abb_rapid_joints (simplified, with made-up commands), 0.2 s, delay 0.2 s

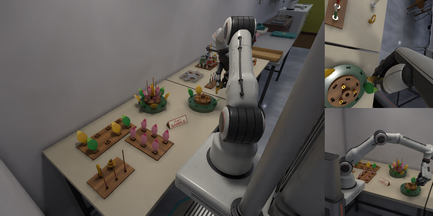R joints 58 44 68 -47 98 32, 353 -526 149, -5 57 -82, -53 -71 -46, 0, tips 22 57 177, 34 77 178, 9 75 179, -14 60 80, -31 59 72. Torso joints 551. Base. Camera -41 508 698, 53 -62 -57, -76 -65 -1
MoveAbsJ [57.6,44.1,67.6,-47.2,97.9,31.8], v10, fine, tool0;
g_MoveTo 0.0;
Set_thumb [21.6,56.7,176.9];
Set_index [33.7,76.6,177.9];
Set_middle [9.2,75.1,178.8];
Set_ring [-14.3,60.1,79.6];
Set_little [-31.1,59.4,72.0];
Set_torso [551.3];
Set_base [0.0,0.0,0.0];

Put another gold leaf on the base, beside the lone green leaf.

MoveAbsJ [59.0,48.9,65.5,-45.8,94.5,36.3], v100, fine, tool0;
Set_thumb [22.4,69.8,172.8];
Set_index [32.6,71.8,176.1];
Set_middle [8.3,67.6,175.3];
Set_ring [-14.6,60.4,79.4];
Set_little [-30.2,58.9,72.6];
